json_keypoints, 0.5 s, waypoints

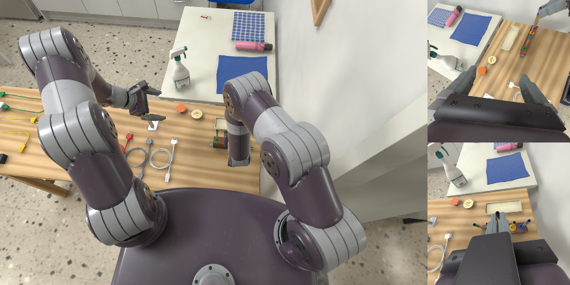R 473 -27 201, 81 7 -59, 9 -100 0, 7. L 493 278 288, 42 -54 -73, -91 -30 -30, 94. Camera 6 9 983, 45 5 -89, 11 -99 0
{"right": {"points": [376.1, -35.1, 271.9, 471.6, -13.5, 201.3, 473.9, -40.0, 201.3]}, "left": {"points": [442.7, 342.3, 375.5, 441.2, 260.5, 270.8, 544.5, 294.7, 304.6]}}

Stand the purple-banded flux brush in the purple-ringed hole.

{"right": {"points": [376.8, -33.2, 262.8, 472.6, -15.8, 192.1, 474.2, -35.7, 192.1]}, "left": {"points": [443.1, 341.7, 375.3, 441.6, 260.0, 270.5, 544.9, 294.2, 304.5]}}
